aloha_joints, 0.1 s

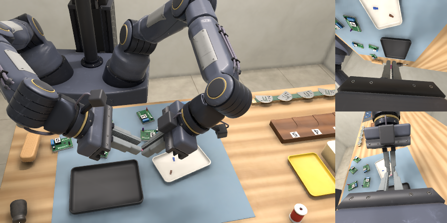R joints -20 71 33 33 -1 71 -61, 580 227 147, -14 77 -62, 99 8 -11, 13. L joints 20 42 10 53 15 91 85, 575 256 127, -3 -68 -73, 99 7 -11, 4. Torso joints 383. Camera 1014 278 636, -75 3 -67, 1 100 4
[0.342, 0.739, 0.182, 0.932, 0.258, 1.591, 1.486, 0.04, -0.342, 1.244, 0.581, 0.571, -0.011, 1.232, -1.067, 0.12, 0.383]

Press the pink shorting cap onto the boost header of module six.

[0.342, 0.739, 0.182, 0.933, 0.257, 1.590, 1.484, 0.00, -0.342, 1.244, 0.581, 0.571, -0.011, 1.232, -1.068, 0.12, 0.383]
